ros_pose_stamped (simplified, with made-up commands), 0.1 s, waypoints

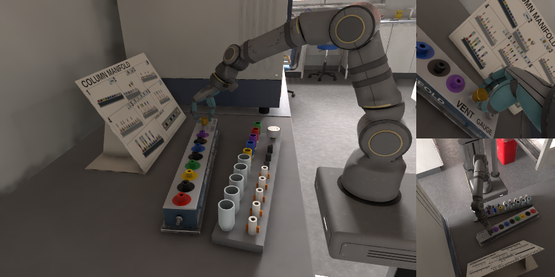R 533 -131 92, 0 0 -100, 99 11 0, 19, tips 7 21 104, 20 53 105, 6 52 105. Base. Camera 333 674 431, 20 -87 -44, -98 -21 -4
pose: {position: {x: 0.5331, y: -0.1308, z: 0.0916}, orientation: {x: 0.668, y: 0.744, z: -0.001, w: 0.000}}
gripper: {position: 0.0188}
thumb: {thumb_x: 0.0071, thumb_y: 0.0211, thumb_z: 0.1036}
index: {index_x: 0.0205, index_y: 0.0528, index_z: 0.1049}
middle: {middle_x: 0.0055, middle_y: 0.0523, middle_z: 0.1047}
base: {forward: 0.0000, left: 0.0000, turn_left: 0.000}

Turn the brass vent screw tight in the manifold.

pose: {position: {x: 0.5341, y: -0.1324, z: 0.0918}, orientation: {x: 0.774, y: 0.633, z: 0.002, w: 0.002}}
gripper: {position: 0.0031}
thumb: {thumb_x: 0.0181, thumb_y: 0.0452, thumb_z: 0.0956}
index: {index_x: 0.0184, index_y: 0.0400, index_z: 0.1010}
middle: {middle_x: 0.0049, middle_y: 0.0410, middle_z: 0.0997}
base: {forward: -0.0001, left: -0.0001, turn_left: 0.000}
